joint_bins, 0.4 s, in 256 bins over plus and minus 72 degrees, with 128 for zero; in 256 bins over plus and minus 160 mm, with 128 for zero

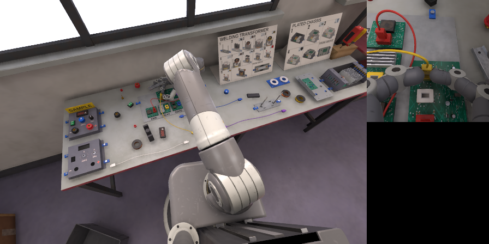R joints -18 74 -33 72 -64 -102 157, 684 192 45, -11 77 -63, 99 16 2, 7, tips 0 -17 159, 30 94 177, 0 13 161, -30 94 176. Torso joints 800. Base. Camera 4 147 853, 49 -7 -87, -13 -99 0

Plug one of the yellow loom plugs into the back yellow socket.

128 129 128 127 128 128 128 0 128 129 127 128 128 128 128 128 128 128 128 128 128 128 128 128
